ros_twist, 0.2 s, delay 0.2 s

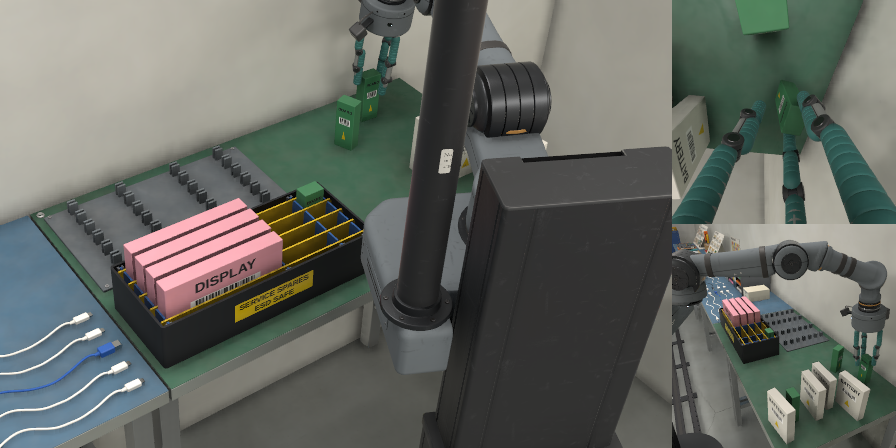R 772 22 93, 13 5 -99, 11 99 6, 47. Base. Camera -936 491 1187, 75 -18 -64, -19 -98 6

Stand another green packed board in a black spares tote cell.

twist: {linear: {x: -0.039, y: 0.018, z: 0.196}, angular: {x: 0.00, y: 0.00, z: 0.02}}
gripper: {position: 0.035}
cmd_vel: {linear: {x: 0.000, y: 0.000}, angular: {z: 0.00}}
